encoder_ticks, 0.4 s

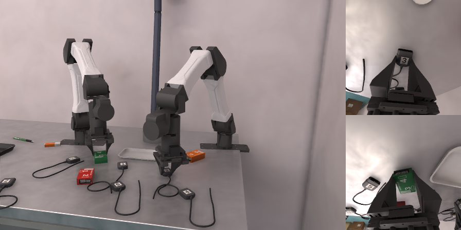R joints 35 -6 134 48 91 16, 215 -177 19, 6 3 -100, -33 94 1, 45. L joints 32 28 95 57 90 53, 344 83 14, 0 0 -100, -36 93 0, 34. Camera 1211 153 411, -97 -6 -24, -6 100 1
2451,1978,3570,2599,3078,2229,45,2411,2363,3126,2702,3074,2651,34

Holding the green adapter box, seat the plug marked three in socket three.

2451,1976,3565,2608,3079,2229,35,2411,2364,3119,2710,3074,2651,24
